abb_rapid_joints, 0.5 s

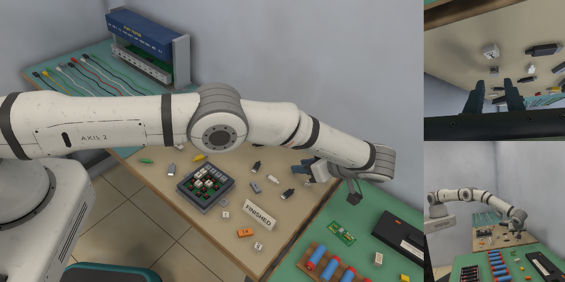R joints 80 82 35 37 90 50, 311 -632 863, 53 47 -71, -66 76 0, 30. Torso joints 566. Base. Camera -259 -408 1479, 72 3 -69, 9 -100 4
MoveAbsJ [79.8,81.8,35.5,37.3,90.0,50.0], vmax, fine, tool0;
g_MoveTo 29.9;
Set_torso [566.3];
Set_base [0.0,0.0,0.0];

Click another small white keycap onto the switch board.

MoveAbsJ [79.7,84.4,33.7,37.2,89.3,49.6], vmax, fine, tool0;
